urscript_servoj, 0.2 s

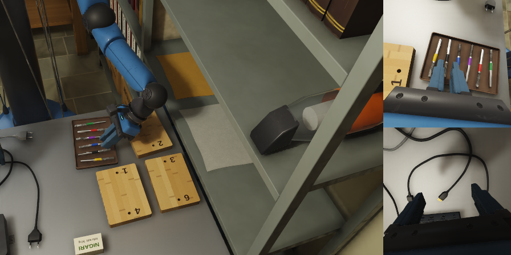R joints -6 21 85 0 -106 6, 558 -162 99, 0 0 -100, 0 100 0, 94. L joints 12 26 59 38 -99 72, 558 179 54, -8 -64 -77, -99 12 0, 16. Torso joints 733. Camera 1306 -16 1035, -55 36 -76, 42 90 12
servoj([-0.1119, 0.3688, 1.4789, -0.0001, -1.8478, 0.1119]) # right
rq_move(0) # right
servoj([0.2099, 0.4558, 1.0350, 0.6611, -1.7192, 1.2631]) # left
rq_move(210) # left
set_torso([0.733])

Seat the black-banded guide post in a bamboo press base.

servoj([0.2110, 0.4554, 1.0331, 0.6631, -1.7161, 1.2616]) # left
